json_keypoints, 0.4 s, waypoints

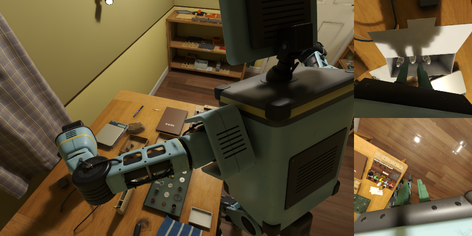R 438 -265 334, 0 0 -100, 1 -100 0, 23. L 387 646 98, 0 1 -100, 100 3 0, 23. Base. Camera -186 485 843, 62 -30 -72, -44 -90 0
{"right": {"points": [437.6, -265.0, 454.0, 437.6, -243.9, 333.9, 438.0, -286.8, 334.1]}, "left": {"points": [387.2, 645.0, 217.8, 408.4, 646.7, 97.7, 365.1, 645.2, 97.8]}, "base": [0.0, 0.0, 0.000]}

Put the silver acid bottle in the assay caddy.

{"right": {"points": [437.8, -264.9, 453.7, 437.8, -243.8, 333.7, 438.2, -286.6, 333.8]}, "left": {"points": [387.1, 645.0, 180.3, 408.4, 646.5, 60.3, 365.1, 645.1, 60.4]}, "base": [0.0, -0.2, 0.000]}
